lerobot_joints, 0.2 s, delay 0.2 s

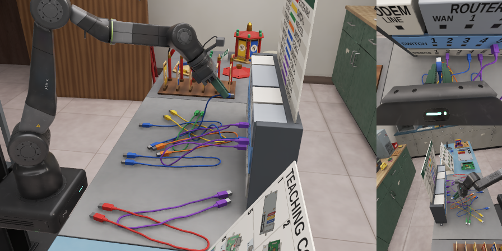R joints -24 25 74 -16 45 26, 669 157 159, 61 6 -79, 10 -100 0, 13. Torso joints 253. Base. Camera 699 -855 591, -13 87 -48, 99 14 0
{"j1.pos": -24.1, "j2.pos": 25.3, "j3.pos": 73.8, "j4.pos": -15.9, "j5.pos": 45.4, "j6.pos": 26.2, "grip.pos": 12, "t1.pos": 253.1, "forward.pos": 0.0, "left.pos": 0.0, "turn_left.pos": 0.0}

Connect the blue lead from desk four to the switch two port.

{"j1.pos": -21.1, "j2.pos": 29.6, "j3.pos": 70.5, "j4.pos": -18.1, "j5.pos": 45.3, "j6.pos": 29.9, "grip.pos": 0, "t1.pos": 253.2, "forward.pos": 0.0, "left.pos": 0.0, "turn_left.pos": 0.0}
